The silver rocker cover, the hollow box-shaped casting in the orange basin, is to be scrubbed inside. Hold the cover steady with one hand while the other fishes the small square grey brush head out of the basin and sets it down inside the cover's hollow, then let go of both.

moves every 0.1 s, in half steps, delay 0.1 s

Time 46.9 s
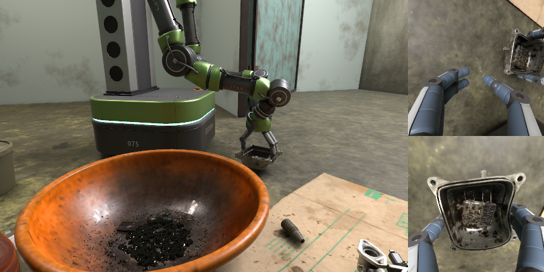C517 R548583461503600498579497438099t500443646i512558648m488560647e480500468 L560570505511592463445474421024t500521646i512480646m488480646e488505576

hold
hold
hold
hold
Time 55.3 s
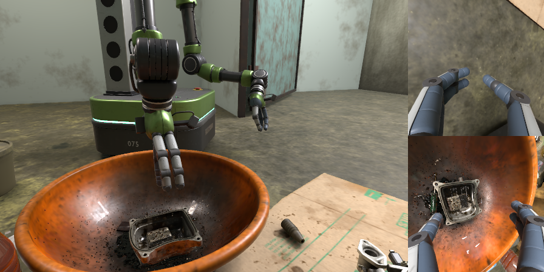C517 R480559362513591462533460415124t500429645i512570647m488569646e457502451 L560570505511592463445474421024t500521646i512480646m488480646e488505576

hold
hold
hold
R500500500
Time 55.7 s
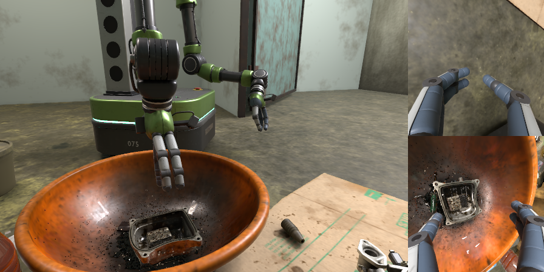C517 R480559362513591462533460415124t500429645i512570647m488569646e457502451 L560570505511592463445474421024t500521646i512480646m488480646e488505576

hold
hold
hold
hold
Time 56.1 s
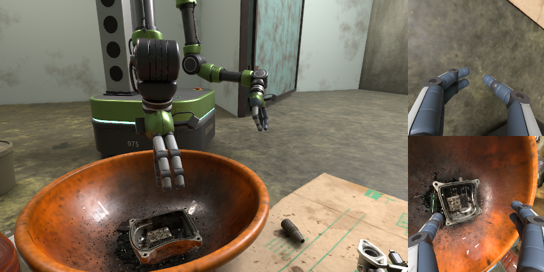C517 R480559362513591462533460415124t500429645i512570647m488569646e457502451 L560570505511592463445474421024t500521646i512480646m488480646e488505576

hold
hold
hold
hold
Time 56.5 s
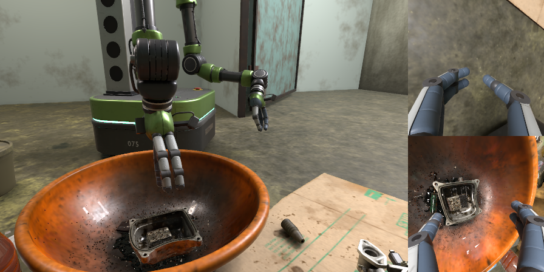C517 R480559362513591462533460415124t500429645i512570647m488569646e457502451 L560570505511592463445474421024t500521646i512480646m488480646e488505576

hold
hold
hold
hold
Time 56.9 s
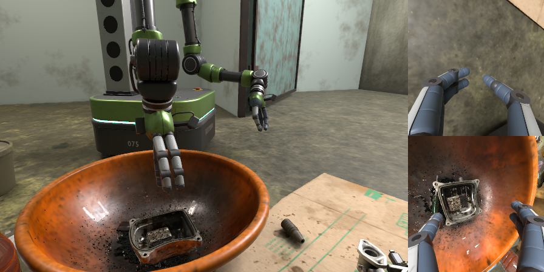C517 R480559362513591462533460415124t500429645i512570647m488569646e457502451 L560570505511592463445474421024t500521646i512480646m488480646e488505576

hold
hold
hold
hold
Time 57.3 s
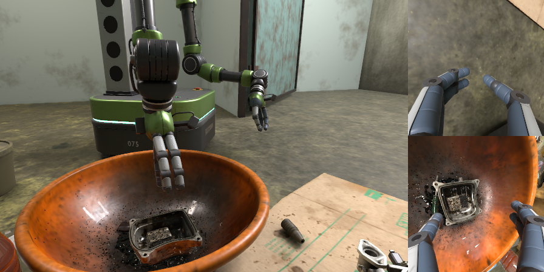C517 R480559362513591462533460415124t500429645i512570647m488569646e457502451 L560570505511592463445474421024t500521646i512480646m488480646e488505576

hold
hold
hold
hold
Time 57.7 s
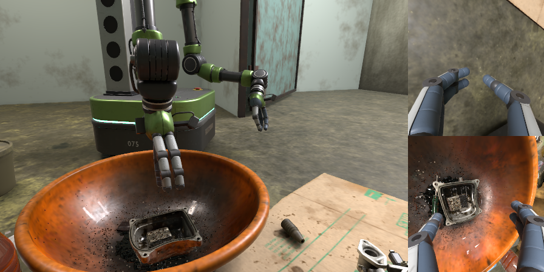C517 R480559362513591462533460415124t500429645i512570647m488569646e457502451 L560570505511592463445474421024t500521646i512480646m488480646e488505576

hold
hold
hold
hold
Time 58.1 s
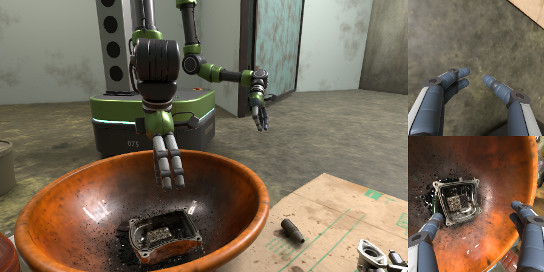C517 R480559362513591462533460415124t500429645i512570647m488569646e457502451 L560570505511592463445474421024t500521646i512480646m488480646e488505576

hold
hold
hold
hold
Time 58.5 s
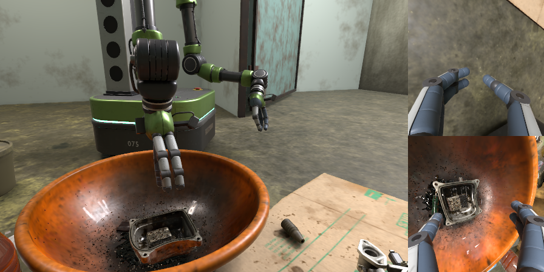C517 R480559362513591462533460415124t500429645i512570647m488569646e457502451 L560570505511592463445474421024t500521646i512480646m488480646e488505576

hold
hold
hold
hold
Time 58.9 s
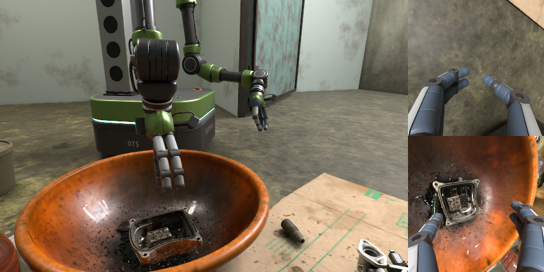C517 R480559362513591462533460415124t500429645i512570647m488569646e457502451 L560570505511592463445474421024t500521646i512480646m488480646e488505576

hold
hold
hold
hold
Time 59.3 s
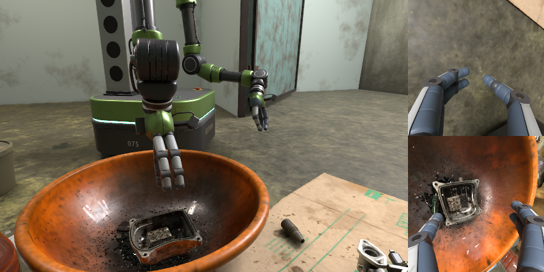C517 R480559362513591462533460415124t500429645i512570647m488569646e457502451 L560570505511592463445474421024t500521646i512480646m488480646e488505576

hold
hold
hold
hold
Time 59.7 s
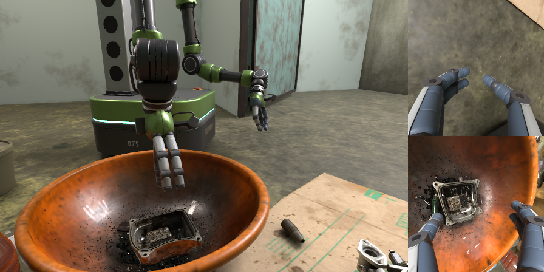C517 R480559362513591462533460415124t500429645i512570647m488569646e457502451 L560570505511592463445474421024t500521646i512480646m488480646e488505576

hold
hold
hold
hold
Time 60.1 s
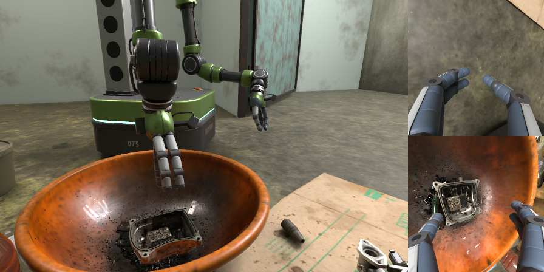C517 R480559362513591462533460415124t500429645i512570647m488569646e457502451 L560570505511592463445474421024t500521646i512480646m488480646e488505576

hold
hold
hold
hold
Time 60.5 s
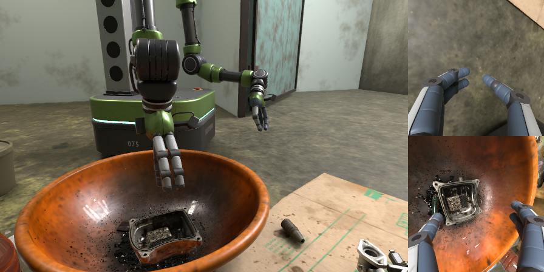C517 R480559362513591462533460415124t500429645i512570647m488569646e457502451 L560570505511592463445474421024t500521646i512480646m488480646e488505576

hold
hold
hold
hold
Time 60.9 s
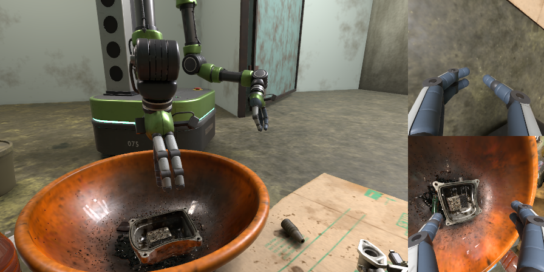C517 R480559362513591462533460415124t500429645i512570647m488569646e457502451 L560570505511592463445474421024t500521646i512480646m488480646e488505576

done
